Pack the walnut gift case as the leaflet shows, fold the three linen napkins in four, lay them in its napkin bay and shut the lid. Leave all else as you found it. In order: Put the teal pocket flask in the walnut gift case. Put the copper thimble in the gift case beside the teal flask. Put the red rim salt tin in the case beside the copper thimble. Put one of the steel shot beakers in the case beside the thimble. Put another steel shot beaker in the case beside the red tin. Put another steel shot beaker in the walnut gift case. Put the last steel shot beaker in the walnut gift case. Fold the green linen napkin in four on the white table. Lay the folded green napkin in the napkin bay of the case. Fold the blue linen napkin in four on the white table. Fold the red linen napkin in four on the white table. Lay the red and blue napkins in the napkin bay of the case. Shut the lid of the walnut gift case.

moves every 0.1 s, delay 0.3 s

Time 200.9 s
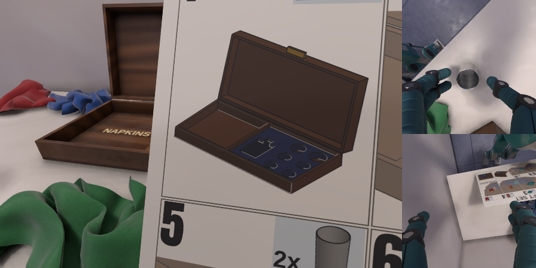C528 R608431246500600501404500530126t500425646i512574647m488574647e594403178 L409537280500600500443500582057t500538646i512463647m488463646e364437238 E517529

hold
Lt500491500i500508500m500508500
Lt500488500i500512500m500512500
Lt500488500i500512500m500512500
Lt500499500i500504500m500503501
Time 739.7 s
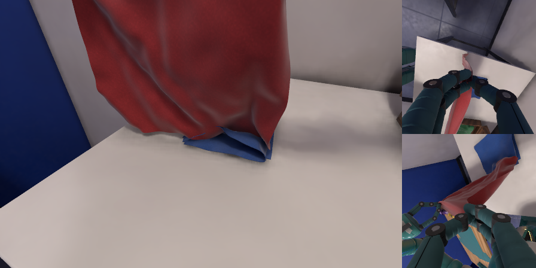C536 R520479295436570532544567440000t500503642i512500646m488503648e602416222 L463486320510599507518491598000t500506646i512495646m488496647e388452297 E526535

R504505507 L503507509
R504504508 L504505509
R504503508 L504504509
R504503508 L504504510
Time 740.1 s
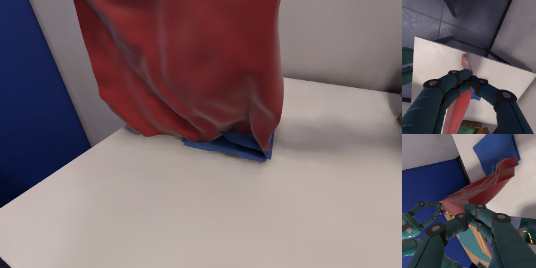C536 R521482297436570531544567440000t500503642i512500646m488503648e602418224 L464490323511599507519491598000t500506646i512495646m488496647e389453298 E526535

R505503508 L504504511
R505504508 L504504510
R504504508 L504504510
R504503509 L504504510t500485493i500510496m500513494
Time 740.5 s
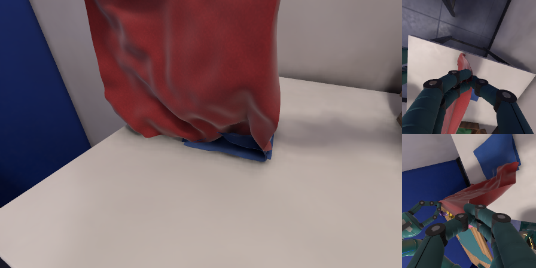C536 R522483301436570532544567440000t500503642i512500646m488503648e602420226 L466491327510599507519491598000t500506646i512495646m488496647e392455301 E526535

R505503508 L504504510t500482491i500512495m500515493
R505503507 L504504509t500487494i500508496m500512495
R503502505 L503503507t500486493i500509495m500513494
R502500503 Lt500484492i500511495m500515493
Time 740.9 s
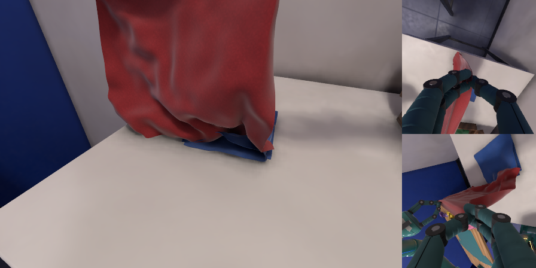C536 R524485304437571532544567440000t500503642i512500646m488503648e602423228 L468493331510599507519491598000t500506646i512496646m488496647e395457303 E526535

L500500501t500482490i500513494m500516492
Lt500479489i500515493m500518491
Lt500477487i500516492m500520490
Lt500475485i500518490m500521488
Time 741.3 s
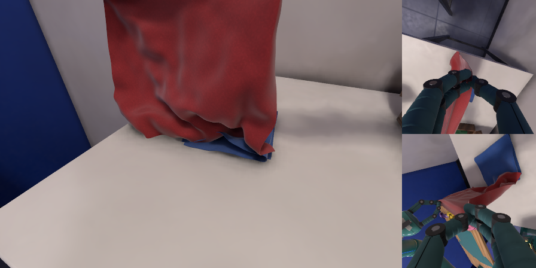C535 R523485306437571532543567439000t500503642i512500646m488503648e600423228 L468493334511599507519491598000t500506646i512495646m488496648e394457305 E526535

Lt500476485
Lm500521489
R500500500 Lt500482490i500513493m500516492
Lt500488494i500509496m500511495
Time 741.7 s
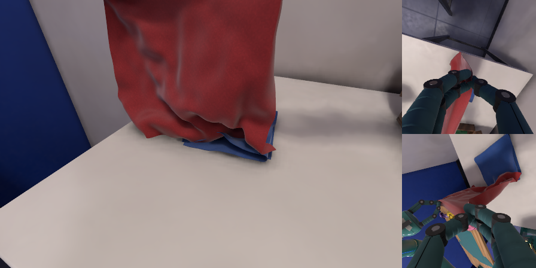C536 R525485306437570532544567440000t500503642i512500646m488503648e603424229 L469494333510599507518491598000t500505646i512495646m488496647e396458304 E526535

hold
Lt500488494i500509496
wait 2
R501500502 L501500502
R502499505 L502500505
R504499508 L503500509
R505500509 L505499511
R505500510 L505499511
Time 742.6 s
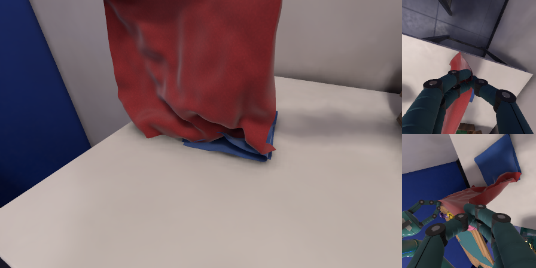C536 R525485307437570532544567440000t500503642i512500646m488503648e602424229 L469494333511599507518491598000t500506646i512495647m488496647e396458304 E526535

R505499511 L505499511
R505499511e496500505 L505500512
R505499510e496500505 L505500512
R505499511e498503505 L505499512
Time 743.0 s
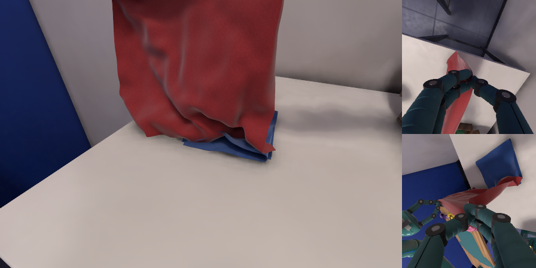C536 R527485311436570532544567440000t500503642i512500646m488503648e602426231 L471493338510599507518491598000t500506646i512495647m488496647e400459306 E526535

R506499511e499505505 L505499511
R506500511e498505505 L505499512500500501500
R505499510e498504505 L505499512
R504499510e498504505 L505499512
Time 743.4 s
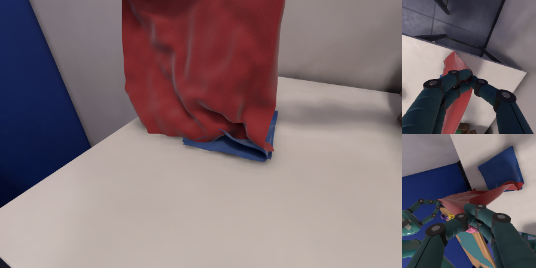C536 R529485315436570531544567440000t500503642i512500646m488503648e601427234 L473493343511599507519491598000t500506646i512495647m488496647e404460309 E526535

R505500511e498506506 L505501511
R505498511e498505505 L505498512
R505500510e499508506 L505499511
R504500509e500509505 L504501510
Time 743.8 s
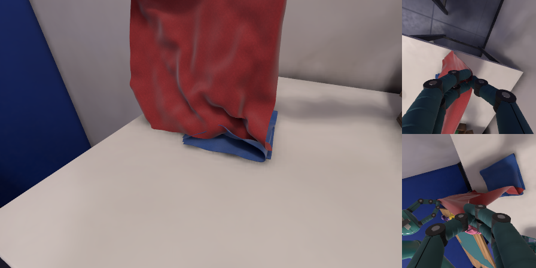C536 R531485320436570531544567440000t500503642i512500646m488503648e600429236 L476493348510599506519492598000t500506646i512495647m488496647e408460311 E526535

R504498508e500507503 L503499508
Re501504502 L502499505
R501501501
hold
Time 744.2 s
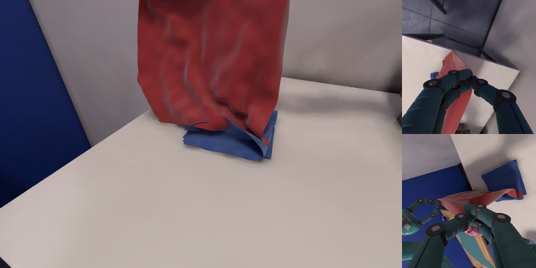C536 R533484324436570532544567440000t500503642i512500646m488503648e599433239 L478492353510599507519492598000t500506646i512495647m488496647e412460312 E526535

hold
hold
hold
hold
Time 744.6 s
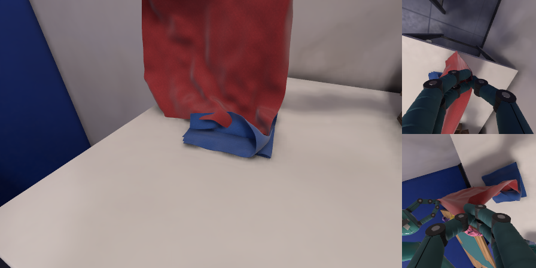C536 R534484325436570532544567440000t500503642i512500646m488503648e599433239 L478492354510599507519491598000t500506646i512495647m488496647e412459312 E526535

hold
hold
hold
hold
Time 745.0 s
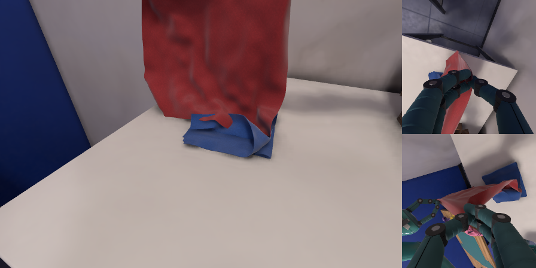C536 R534484325436570532544567440000t500503642i512500646m488503648e599433239 L478492353510599507519491598000t500506646i512495647m488496647e412460312 E526535

hold
hold
hold
hold
hold
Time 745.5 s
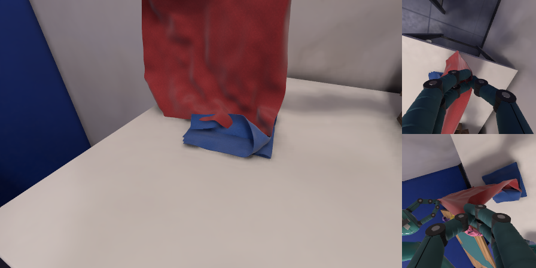C536 R534484325436570532544567440000t500503642i512500646m488503648e599433239 L478492353510599507519491598000t500506646i512495647m488496647e412460312 E526535

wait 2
R499498497 L499499497
R498497494 L497497494
R496495491 L495495491
R495494489 L494494489
R495493487 L493493487e489493494
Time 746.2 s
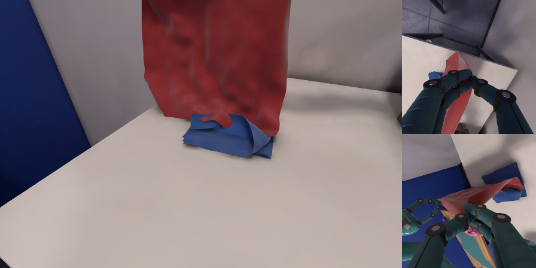C536 R533484324436570532544567440000t500503642i512500646m488503648e600432238 L478492353510599507519491598000t500506646i512495647m488496647e411459312 E526535

R494493487 L493493486
R494492487 L494493487t500487493i500510495m500512494
R495495487 L494496487t500484492i500512494m500514493
R495495487 L493494487t500486493i500511495m500513494
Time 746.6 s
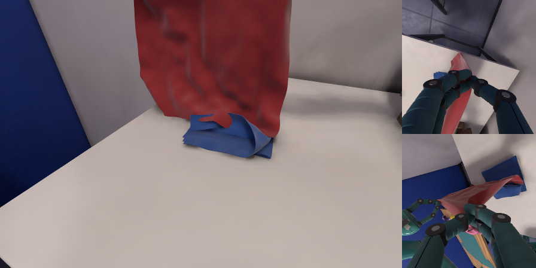C536 R531481319437570532544567440000t500503642i512500646m488503648e601428235 L475489348510599507519491598000t500506646i512495647m488496647e407457310 E526535

R494495487 L493494486t500487493i500510495m500512494
R493495486 L493496486t500485492i500512494m500514493
R493497486 L493498486t500482490i500514493m500516492
R494498486 L493499486t500483491i500512494m500515493
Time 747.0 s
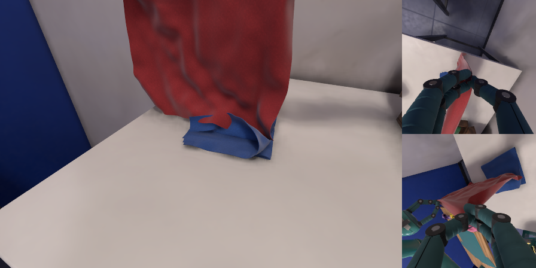C536 R528479314436570532544567440000t500503642i512500646m488503648e602426231 L472487342510599507519491598000t500506646i512495647m488496647e403456308 E526535

R494499486 L493499486t500482490i500513493m500516492
R494500486 L493500485t500488494i500509496m500511495
R494500486 L493500485t500487494i500510496m500512495
R494500486 L493500486
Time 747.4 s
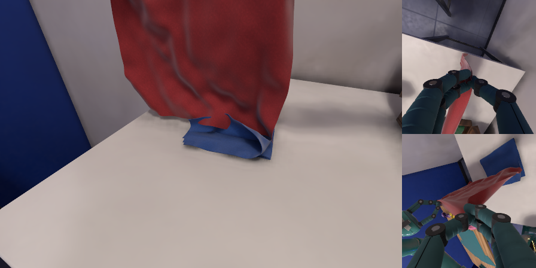C536 R525478308437570532544567440000t500503642i512500646m488503648e603423228 L469486336510599507519491598000t500506646i512495647m488496647e398455305 E526535

R494501486 L493501486m500512494
R494501486 L493501486t500488494i500509496m500511495
R493500486 L493500485
R493500485 L492500485t500485493i500511495m500513494
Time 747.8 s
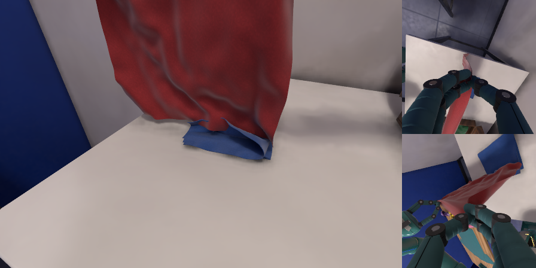C536 R523478302437570532544567440000t500503642i512500646m488503648e603421225 L466486329510599507519491598000t500506646i512495647m488496648e394454302 E526535

R494501485 L492501486t500488494i500509496m500511495
R494501486 L493501486
R494501487 L494501486t500487493i500510495m500512494
R495500489 L494501489t500484492i500512494m500514493
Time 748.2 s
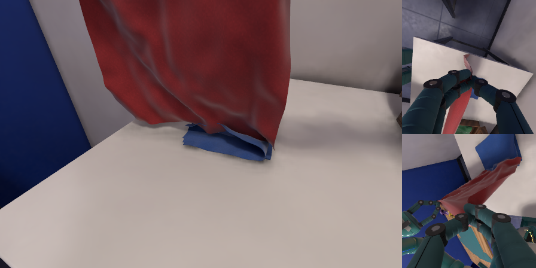C536 R520478296437570532544567440000t500503642i512500646m488503648e603419222 L463486323510599507519491598000t500506646i512495647m488496648e389452298 E526535

R497500492e498493495 L496500493t500486493i500511495m500513494
L498500496t500488494i500509496m500511495
R500500499
hold
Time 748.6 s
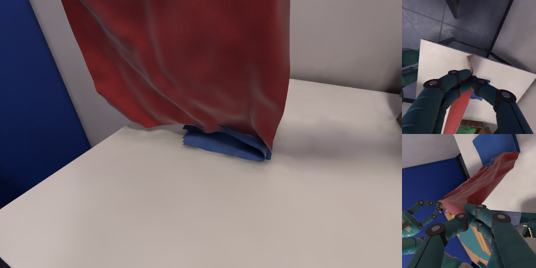C536 R517479291437570532544567440000t500503642i512500646m488503648e603416220 L461486317510599507519491598000t500506646i512495647m488496647e386451295 E526535

hold
hold
hold
hold
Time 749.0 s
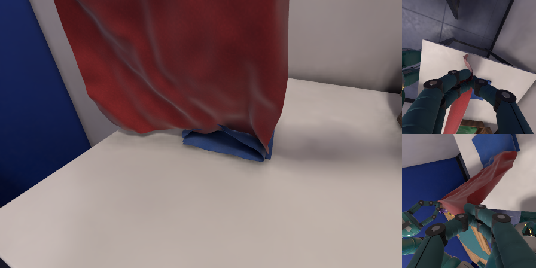C536 R517478290437570532544567440000t500503642i512500646m488503648e603415220 L461486317510599507519491598000t500506646i512495647m488496648e386450294 E526535

hold
hold
hold
hold
